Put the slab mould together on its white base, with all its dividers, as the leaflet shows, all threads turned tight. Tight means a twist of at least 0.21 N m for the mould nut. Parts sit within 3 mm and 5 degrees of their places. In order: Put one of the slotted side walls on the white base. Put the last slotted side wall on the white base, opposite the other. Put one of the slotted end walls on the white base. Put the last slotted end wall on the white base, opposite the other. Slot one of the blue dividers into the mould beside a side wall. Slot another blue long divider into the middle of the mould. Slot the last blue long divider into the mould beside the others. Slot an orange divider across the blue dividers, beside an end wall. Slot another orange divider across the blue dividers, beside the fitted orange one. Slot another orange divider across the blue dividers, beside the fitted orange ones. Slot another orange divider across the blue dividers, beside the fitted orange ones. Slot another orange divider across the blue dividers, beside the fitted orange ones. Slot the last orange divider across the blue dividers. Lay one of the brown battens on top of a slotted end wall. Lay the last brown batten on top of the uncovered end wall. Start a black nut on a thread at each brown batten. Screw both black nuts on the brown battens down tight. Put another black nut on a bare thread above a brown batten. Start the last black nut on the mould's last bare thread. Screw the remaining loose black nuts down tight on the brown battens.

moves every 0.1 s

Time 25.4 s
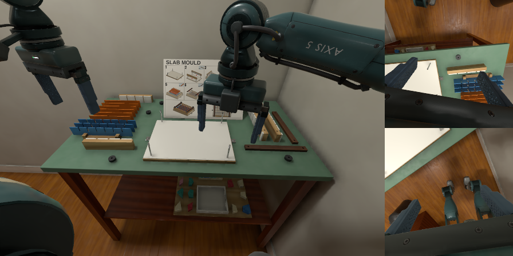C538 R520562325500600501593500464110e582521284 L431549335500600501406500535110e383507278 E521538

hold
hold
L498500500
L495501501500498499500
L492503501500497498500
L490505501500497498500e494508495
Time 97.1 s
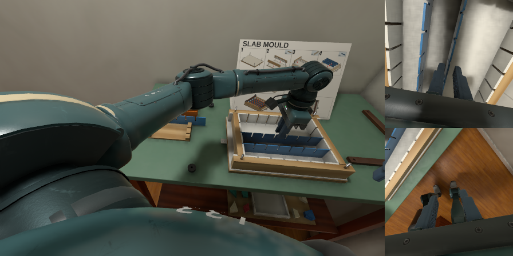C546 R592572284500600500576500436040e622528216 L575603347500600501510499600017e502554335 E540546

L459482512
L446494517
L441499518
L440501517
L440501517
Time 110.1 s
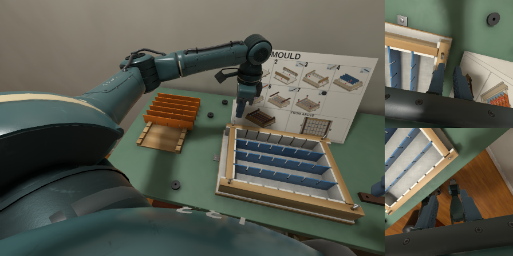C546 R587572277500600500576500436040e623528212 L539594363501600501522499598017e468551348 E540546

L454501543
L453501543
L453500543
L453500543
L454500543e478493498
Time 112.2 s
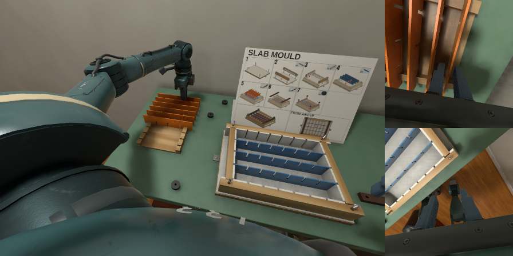C546 R587572277500600500576500436040e623528212 L491612407500600501522499598017e446554347 E540546

L500500500
L500500500500500500483
hold
hold
hold
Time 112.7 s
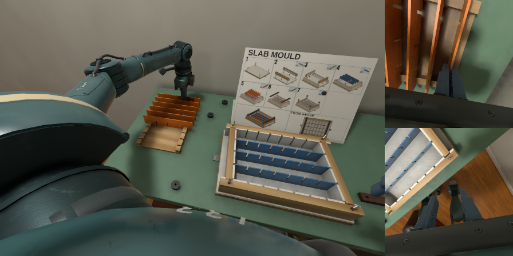C546 R587572277500600500576500436040e623528213 L491613407500600501522499598003e446554347 E540546

hold
hold
L500480500
L501459500e496481502
L500444500
L500442499500497500500
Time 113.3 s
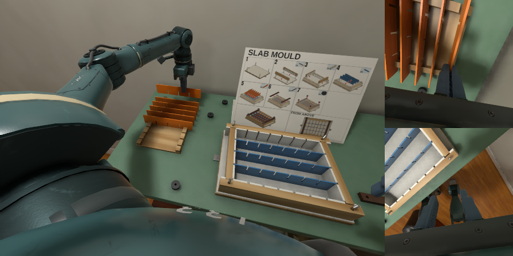C546 R587572277500600500576500436040e623528213 L491598407501600501522499598002e445547347 E540546

L498452497500484500500
L496467494500471500500
L495482492499464500500
L495491491499462500500
L495497490500461500500
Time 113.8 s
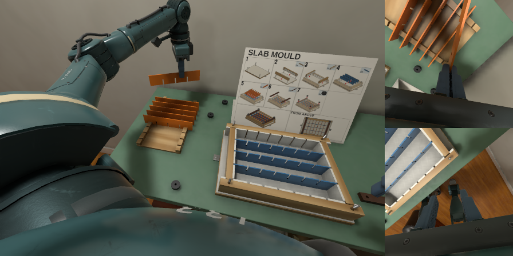C546 R587572277500600500576500436040e623528213 L489581404501600500471500596002e442543347 E540546

L495499490500461500500
L497500489500461500500e489500497
L501500487500461500500e490499497
L509500482500461500500e494501498
L518500476500463500500e498503499
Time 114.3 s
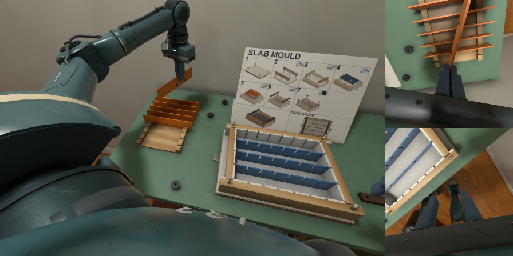C546 R587572277500600500576500436040e623528213 L489581397500600501414500552002e436544345 E540546

L532500469500470500500e505503501
L544500464500480500500
L551500462499489500500
L553500463
L552500464
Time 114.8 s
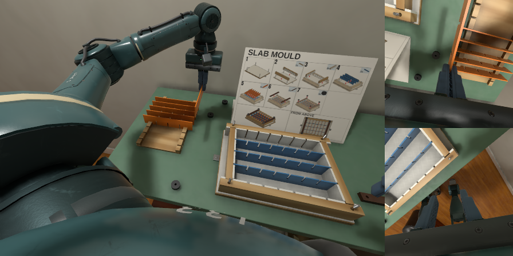C546 R587572277500600500576500436040e623528213 L512581378500600501402500521002e446546348 E540546

L553500464
L553500464e539500502
L553500464e541489501
L553499464e543490498
L552499465500500499500e546497494
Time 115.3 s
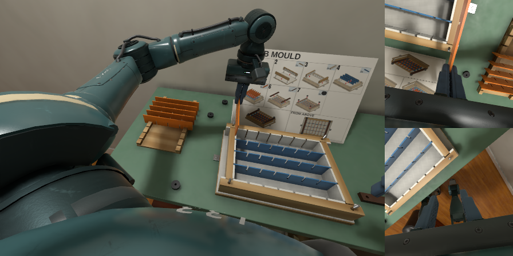C546 R587572277500600500576500436040e623528213 L541581358499600501402499521002e469544349 E540546

L552500465e547497491
L552501464
L553500464
L553499464
L552500464
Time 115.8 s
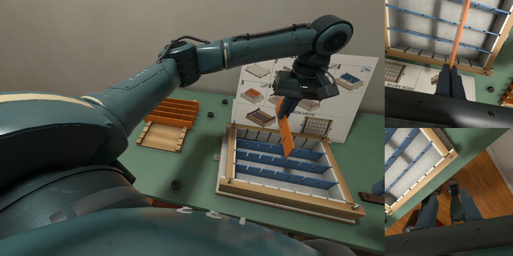C546 R587571277500600500576500436040e623528213 L569580339500600501402500521002e496542340 E540546

L552501465
L547504468
L540510472
L526519482e524501477
L513527492
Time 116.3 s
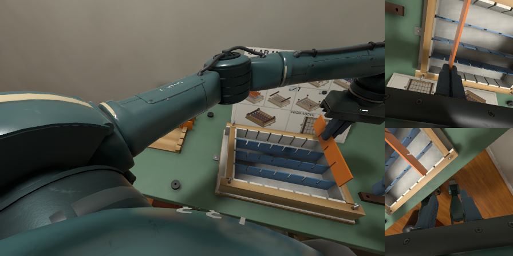C546 R587571277500600500576500436040e623528213 L592585323500600501402499521002e518541323 E540546

L504531498
L500529500
L500517500
hold
L500500500
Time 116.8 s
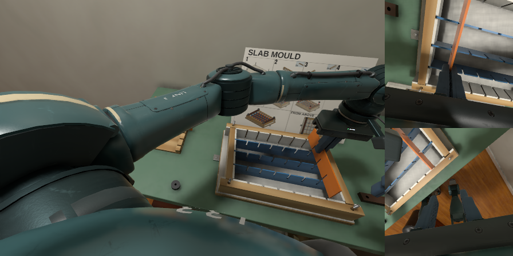C546 R587572277500600500576500436040e623528213 L594597323500600501402500521002e518547322 E540546

hold
hold
L499501500
L499503499
L500506499
L500507500
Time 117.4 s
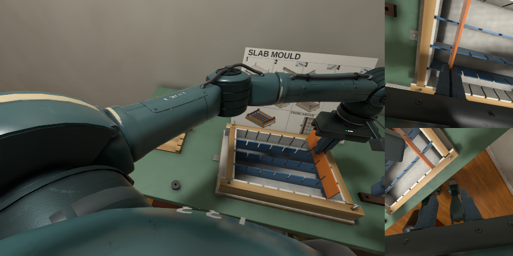C546 R587572277500600500576500436040e623528212 L593599323500600501402500521002e518548322 E540546

L500507500
L500506500
L500504500
hold
hold
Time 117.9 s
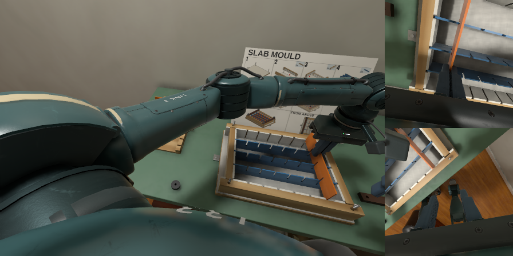C546 R587572277500600500576500436040e623528212 L593601323500600501402500521002e518549322 E540546

L500509500
L500517500
L500520500
L500517500
L500513500
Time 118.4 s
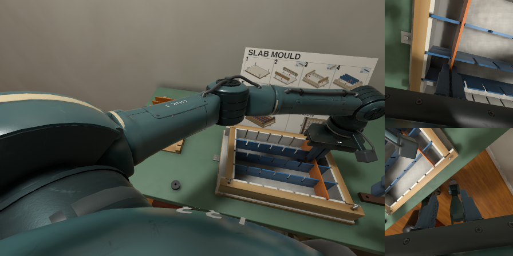C546 R587572277500600500576500436040e623528213 L593609323500600501402500521002e518553321 E540546

L500508500
hold
hold
L500501501500500500515
hold
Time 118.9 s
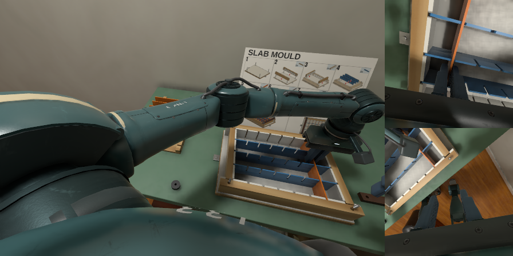C546 R587572277500600500576500436040e623528213 L593610323500600501402500521012e518554321 E540546

L500501500
hold
L500497500
L498480503
L495464509
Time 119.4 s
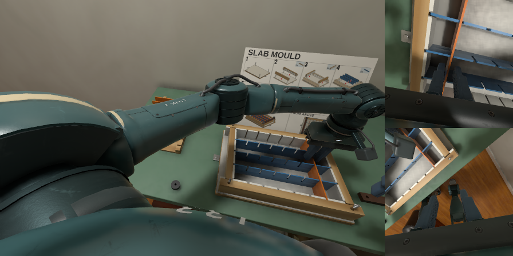C546 R587572277500600500576500436040e623528212 L593605324500600501402500521017e518553322 E540546

L485468526e486484519
L473482542e476490527
L466493552500501501500e467494529
L464498553500503500500
L460500551500506500500
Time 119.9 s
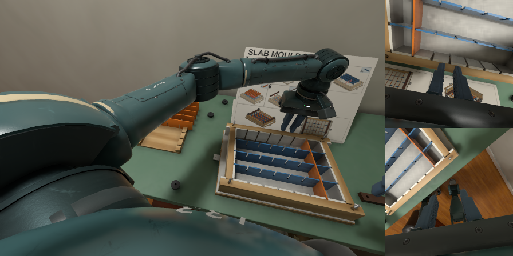C546 R587572277500600500576500436040e623528212 L577597347501600501403500524017e504548335 E540546

L456501547500511500500
L452501543500517500500
L449500539500521500500
L446500534500526501500e452498516
L444500531500530501500e451496513
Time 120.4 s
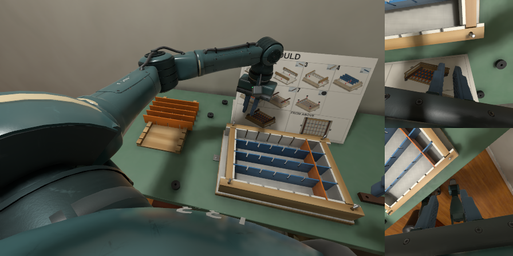C546 R587572277500600500576500436040e623529212 L549598369501600501419500559017e480549346 E540546

L444500530499531501500e452496509
L442500530499532500500
L443499530500533500500
L443500529500532500500
L443500529500532501500
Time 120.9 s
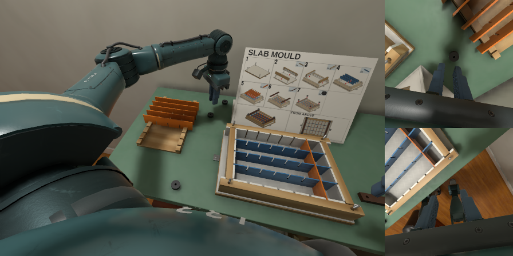C546 R587572277500600500576500436040e623528212 L518598385501600500466500594017e454548349 E540546

L442500529500532501500
L443500529500533500500e466495494
L446501528500531500500e472495494
L458507521500524501500e481497495
L473513514500516501500
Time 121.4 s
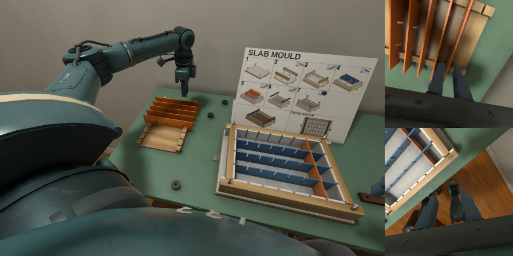C546 R587572277500600500576500436040e623528213 L491600398500600500517500598017e438546346 E540546

L487509507500508500500
L496503502
hold
hold
hold
hold
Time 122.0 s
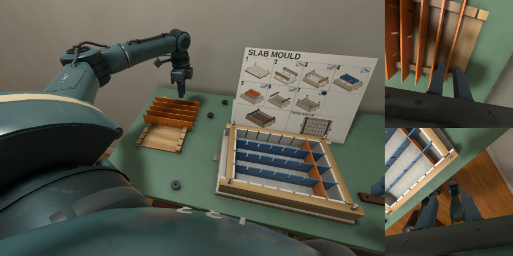C546 R587572277500600500576500436040e623528212 L489601399500600500522500598017e437546345 E540546

L501500500
hold
hold
hold
L500512500
L500524500
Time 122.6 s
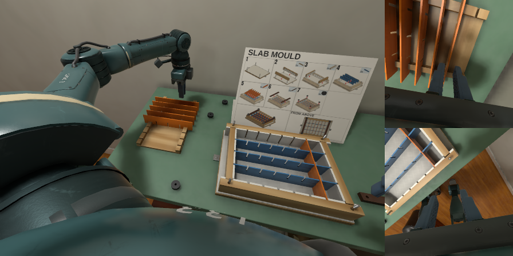C546 R587572277500600500576500436040e623528213 L489603399500600500521500598017e437547346 E540546

L500527500
L500523500
L500514500501500500500
hold
hold
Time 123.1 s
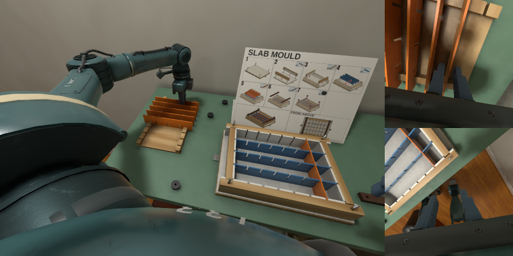C546 R587572277500600500576500436040e623528212 L489613399500600501521499598017e438550345 E540546

L500500500500500500483
L500500500
hold
hold
hold
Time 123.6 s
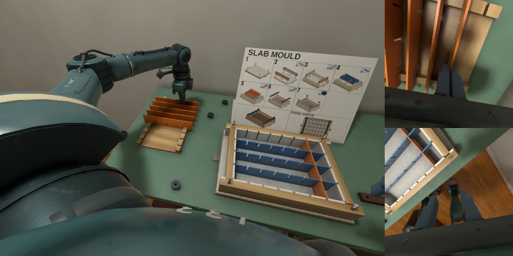C546 R587572277500600500576500436040e623528212 L489613399500600501522499598002e438550345 E540546

hold
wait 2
L500481500
L501460500
L504447498500499500500
L509447493500496500500
